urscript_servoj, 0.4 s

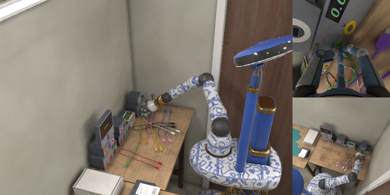R joints 75 60 48 96 47 -2 80, 623 -351 872, 77 -8 -63, -63 7 -78, 4, tips 0 -4 142, 12 4 146, -14 5 146. Torso joints 508. Base. Camera 141 1453 2189, 20 -82 -54, -98 -21 -4
servoj([1.3024, 1.0420, 0.8356, 1.6686, 0.8181, -0.0340, 1.3958])
rq_move(247)
set_thumb([0.000, -0.004, 0.142])
set_index([0.012, 0.004, 0.146])
set_middle([-0.014, 0.005, 0.146])
set_torso([0.508])
set_base([0.000, 0.000, 0.0000])

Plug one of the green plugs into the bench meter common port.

servoj([1.5595, 1.3333, 1.1472, 1.7835, 0.5629, -0.2236, 1.2943])
rq_move(215)
set_thumb([0.000, -0.020, 0.147])
set_index([0.016, 0.010, 0.146])
set_middle([-0.016, 0.009, 0.147])
set_base([0.000, 0.000, -0.0004])
